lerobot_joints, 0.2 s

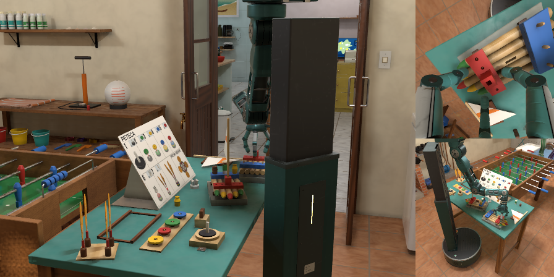R joints 25 19 80 -39 -92 -105, 422 -235 93, -4 3 -100, 25 97 2, 72, tips 0 -43 153, 39 22 153, -39 22 153. Torso joints 816. Base. Camera -1272 1100 668, 82 -52 -23, -54 -84 -1
{"j1.pos": 25.1, "j2.pos": 18.7, "j3.pos": 80.3, "j4.pos": -38.8, "j5.pos": -92.3, "j6.pos": -105.4, "grip.pos": 49, "thumb_x.pos": 0.0, "thumb_y.pos": -43.3, "thumb_z.pos": 152.5, "index_x.pos": 38.5, "index_y.pos": 22.2, "index_z.pos": 152.6, "middle_x.pos": -38.9, "middle_y.pos": 22.5, "middle_z.pos": 152.6, "t1.pos": 816.2, "forward.pos": 0.0, "left.pos": 0.0, "turn_left.pos": 0.0}

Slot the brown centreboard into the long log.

{"j1.pos": 25.1, "j2.pos": 18.9, "j3.pos": 79.5, "j4.pos": -38.8, "j5.pos": -91.9, "j6.pos": -105.0, "grip.pos": 49, "thumb_x.pos": 0.0, "thumb_y.pos": -44.4, "thumb_z.pos": 152.5, "index_x.pos": 38.4, "index_y.pos": 22.0, "index_z.pos": 152.9, "middle_x.pos": -37.8, "middle_y.pos": 22.4, "middle_z.pos": 152.5, "t1.pos": 829.6, "forward.pos": 0.0, "left.pos": 0.0, "turn_left.pos": 0.0}
